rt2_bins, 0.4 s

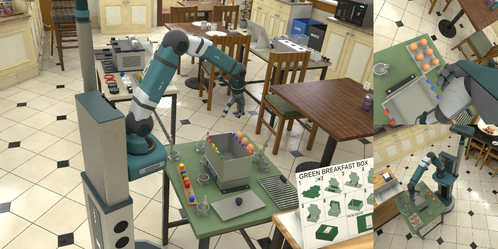R 539 -17 287, -46 -2 -89, 89 0 -46, 54, tips 15 0 125, 22 68 98, 5 70 104. Base. Camera -440 -996 1033, 51 69 -51, 82 -57 5

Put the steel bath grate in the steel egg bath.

0 144 62 99 126 138 107 112 128 128 128 128 128 128 128 128 128 128 128 128
